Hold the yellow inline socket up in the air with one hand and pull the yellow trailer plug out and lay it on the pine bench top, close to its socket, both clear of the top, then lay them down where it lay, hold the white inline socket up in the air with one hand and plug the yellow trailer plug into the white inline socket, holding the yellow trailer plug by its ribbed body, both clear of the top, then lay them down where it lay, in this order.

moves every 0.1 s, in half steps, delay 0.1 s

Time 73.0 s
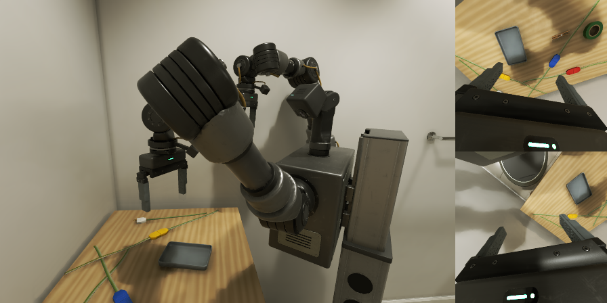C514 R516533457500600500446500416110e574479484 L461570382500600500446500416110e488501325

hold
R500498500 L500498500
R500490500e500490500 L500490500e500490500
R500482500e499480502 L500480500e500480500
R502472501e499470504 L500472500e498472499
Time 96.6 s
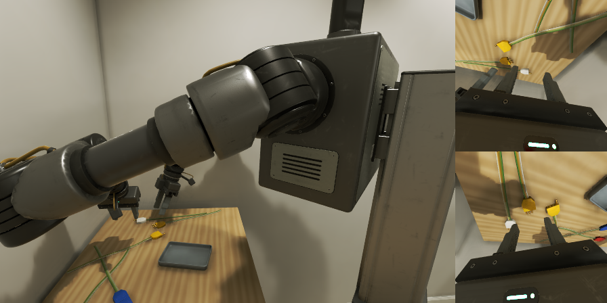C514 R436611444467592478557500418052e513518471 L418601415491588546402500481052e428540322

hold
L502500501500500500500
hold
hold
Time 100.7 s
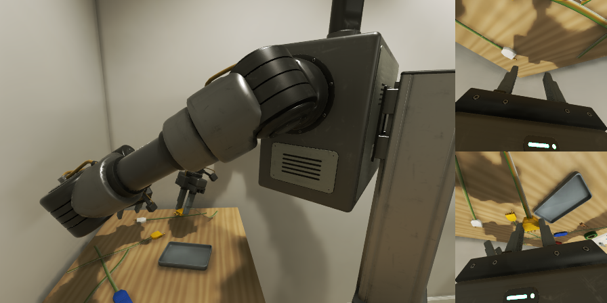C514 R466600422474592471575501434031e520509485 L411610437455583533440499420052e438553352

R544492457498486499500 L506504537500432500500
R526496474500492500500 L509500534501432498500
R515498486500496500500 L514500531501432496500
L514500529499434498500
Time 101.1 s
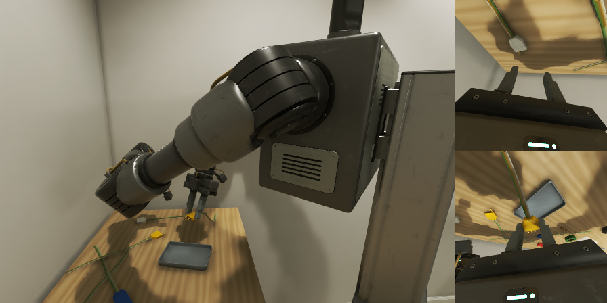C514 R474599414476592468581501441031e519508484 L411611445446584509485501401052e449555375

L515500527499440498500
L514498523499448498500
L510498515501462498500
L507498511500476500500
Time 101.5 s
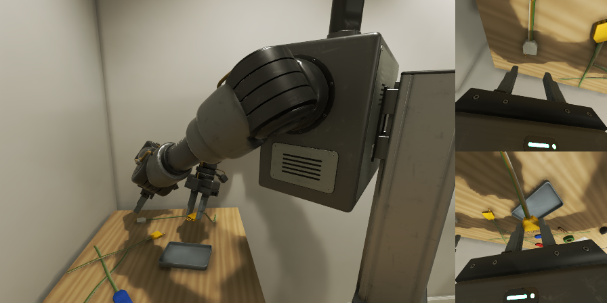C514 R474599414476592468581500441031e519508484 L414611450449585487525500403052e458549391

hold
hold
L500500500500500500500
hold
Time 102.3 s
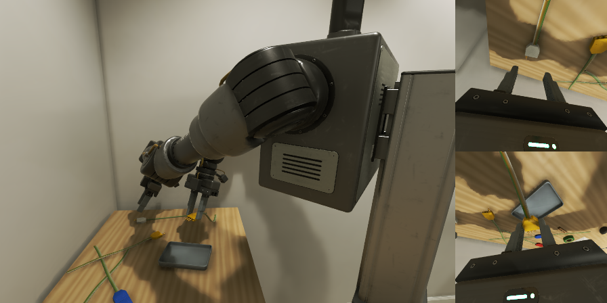C514 R474599413476592468581500441031e519508484 L415612451450585483532500405052e459548393

L500538500500498500500
L499544502
L499542502
L501536502
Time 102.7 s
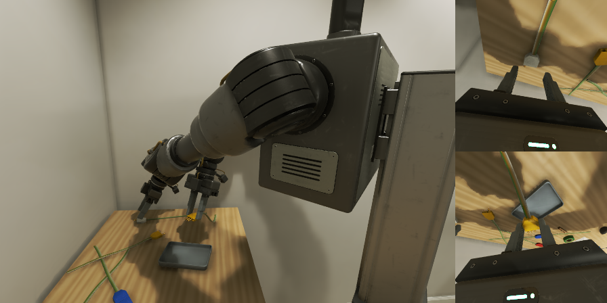C514 R474599413476592468581500441031e519508484 L414621451451585482533500406052e462547395

L500528500
L500518500
L500510500
hold
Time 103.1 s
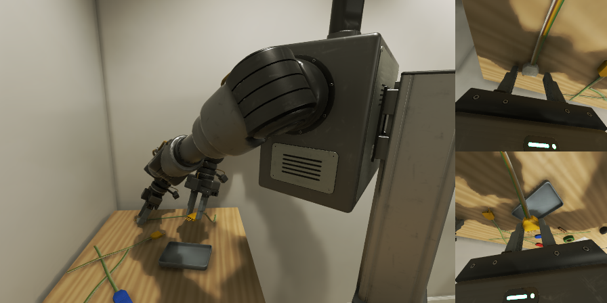C514 R474599413476592468581500441031e519508484 L414625451451585482533500406052e464548397

L500502500
hold
L500500500500500500460
L500498500500500500460
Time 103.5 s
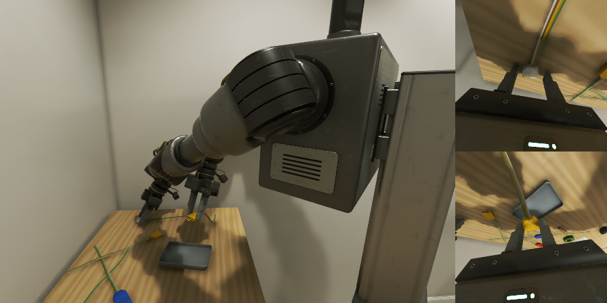C514 R474599413476592468581500441031e519508484 L414626451451585482533500406052e464548397

L500498500500500500460
L500500500500500500460
L502500501500500500468
hold
hold
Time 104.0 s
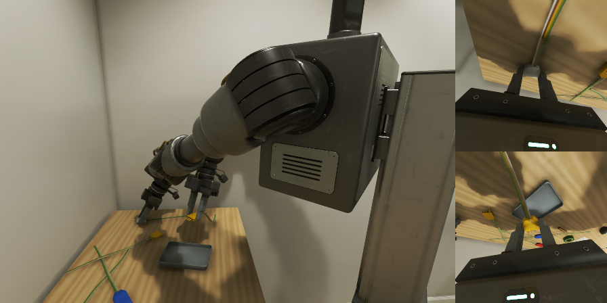C514 R474599413476592468581500441031e519508484 L414626451451585482533500406031e464547397

hold
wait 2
L501492498
L501480498
L498464499502506501500
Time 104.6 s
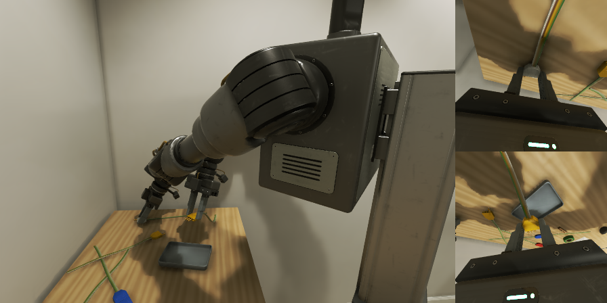C514 R474599413476592468581500441031e519508484 L415624451451585483533500406031e463548396

L498448499501516502500
L497434495501528504500e462512453
L495424494502540507500e462514447
L496430493502552509500
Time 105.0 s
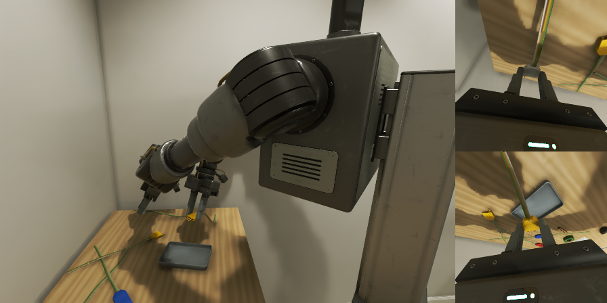C514 R474599413476592468581500441031e519508484 L414613451446584492518502402031e457550389

L496442493501562511500e461528428
L496456493498566512500e454518422
L498468493498568512500
L502478494497568510500
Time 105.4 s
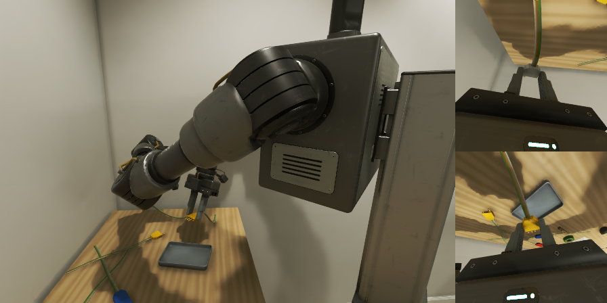C514 R474599413476592468581500441031e519508484 L414601450442579520469502405031e446554371

L504484493497568510500
L509486490498568508500
L514486488496570505500
L522488482495570503500e461466422
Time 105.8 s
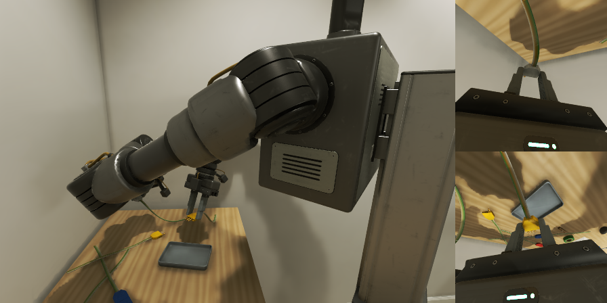C514 R474599413476592468581500441031e519508484 L415598447453577544428496430031e435548353

R499500502 L530492476496568501500e467468428
R496498507 L540494472494568498500
R490498514500498500500 L543494469492570498500
R477496527500496500500 L546496466491570495500
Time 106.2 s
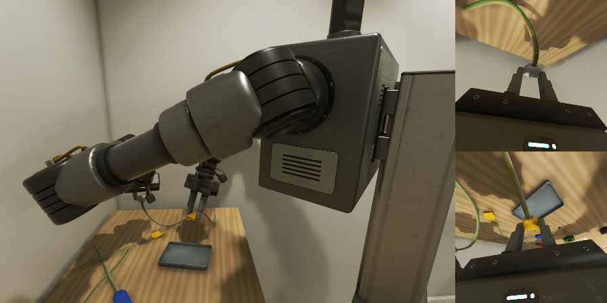C514 R473599415476592468581500442031e519508484 L423597442478579557404494472031e429542340

R468496536500496500500 L546496464489568495500
R460494549500494500500 L546496464489568495500
R456494556500494500500e501484504 L544496463491568495500
R453494559500494500500 L540496464493562496500
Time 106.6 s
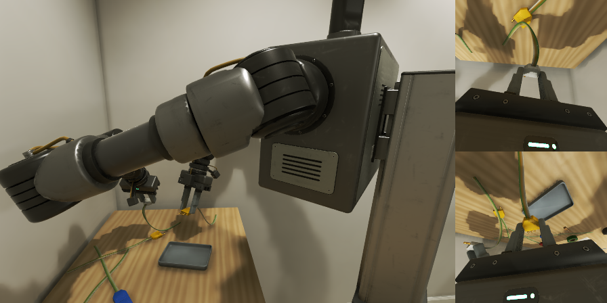C514 R465598424478592467583500445031e520506486 L432596434508583555402496520031e427537335

R454492555502494501500 L534496469492552498500
R455494553502494501500 L524498476494538498500
R454494551502494501500 L515496486497524497500
R454494543500496500500 L509498492499512498500
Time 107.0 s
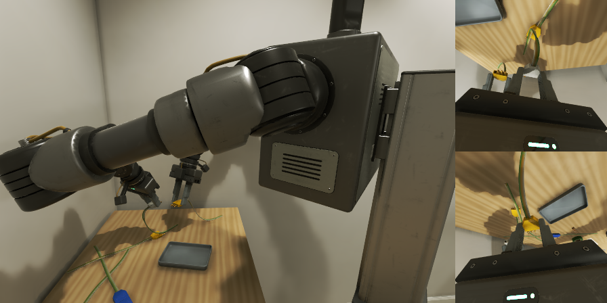C514 R455597435480592466586500449031e519504485 L438596429524585547412499547031e426534336

R454496530499496502500
R458498515
R465498506
R475498501
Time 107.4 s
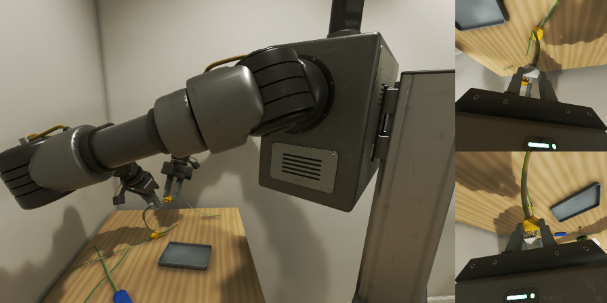C514 R447596439480592465587501451031e517505481 L438595428526585546413500549031e426533336

R485500500
R494500500
hold
hold
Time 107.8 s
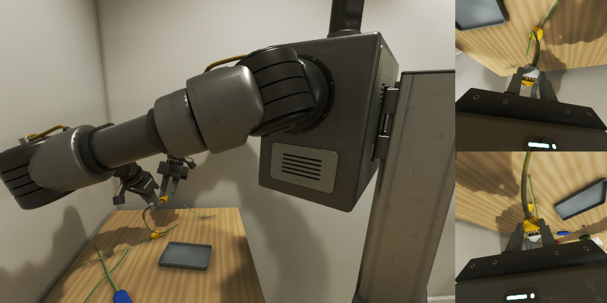C514 R444596439480592466587501450031e515506477 L438595428526585546413500549031e426533336

hold
R499500498 L500500500499502502500
R495500494502500499500
R495502490 L500500500498502499500
R493500488 L500500500498502499500
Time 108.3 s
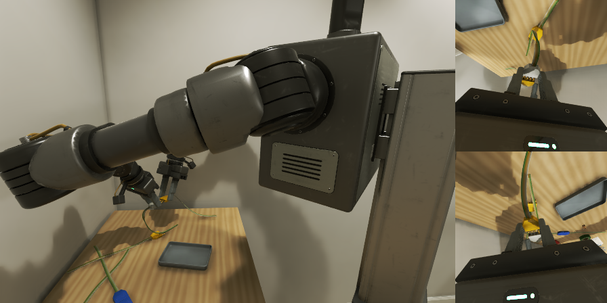C514 R444596439480592467587501450031e514506475 L438596428525585546413499550031e426533337

R493500488
R493500488 L503498503
R493500488
R493500488 L505498506
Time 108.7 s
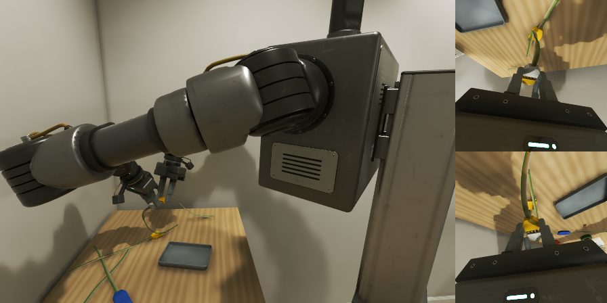C514 R442596436480592467587501450031e513506473 L438596428526586545414500550031e425533337

R492498485 L506498508
R491498481 L509498511
R488498478 L512498514
R487498473 L513498519
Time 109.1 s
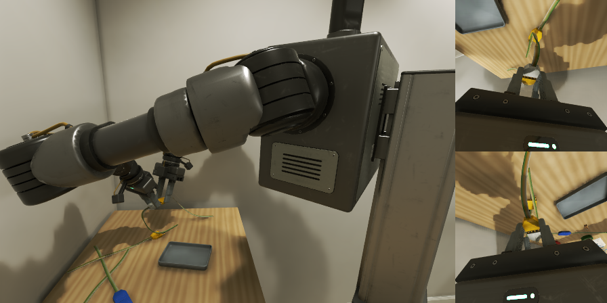C514 R442596436481593469587501450031e512506471 L437596428525587543413500550031e425532338

R487498473 L515498519
R486498471 L515496519
R486496469494500505500 L517496522
R486496469
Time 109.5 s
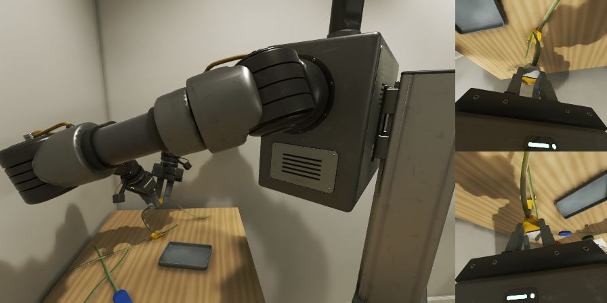C514 R441597434482593469586500450031e511506469 L437596428524587543413500550031e425532339

R489496474 L517496520
R491496481 L516496517
R498498493 L510496509
R502498501 L507498504
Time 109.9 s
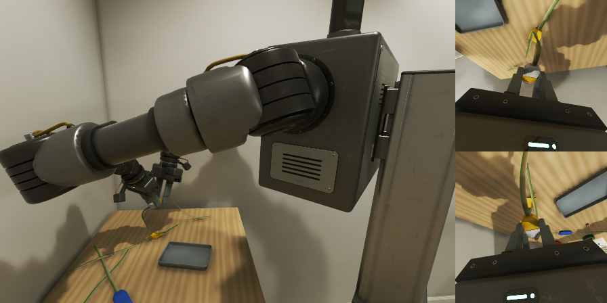C514 R441596434481593469586501449031e511506469 L438596429524587543413499550031e426533338

R505500506 L504498499
R506500508e504492514 L501500496
Re504490507
hold
